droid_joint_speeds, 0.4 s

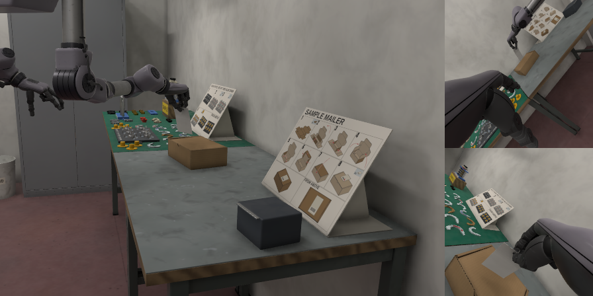R joints -13 2 104 -29 -30 34, 480 -327 222, 45 -14 -88, 85 -24 47, 0, tips 15 43 123, 21 53 125, 5 54 125, -12 42 56, -28 40 51. L joints -24 18 125 57 -64 -65, 332 196 193, 26 -17 -95, -38 89 -26, 96, tips 15 12 123, 26 -104 125, 5 -106 126, -11 -40 66, -27 -37 59. Torso joints 678. Base. Camera -906 -987 420, 92 32 -23, 34 -94 3

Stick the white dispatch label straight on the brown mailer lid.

[0.36, 0.05, -0.93, -2.08, -0.29, 2.33, 1.00, 0.000, 0.000, 0.000, 0.000, 0.000, 0.000, 0.000, 0.000, 0.000, 0.000, 0.000, 0.000, 0.000, 0.000, 0.000, 0.00, 0.01, 0.00, 0.00, 0.00, 0.00, 0.00, 0.000, 0.000, 0.000, 0.000, 0.000, 0.000, 0.000, 0.000, 0.000, 0.000, 0.000, 0.000, 0.000, 0.000, 0.000, 0.000, 0.000, 0.000, 0.000]
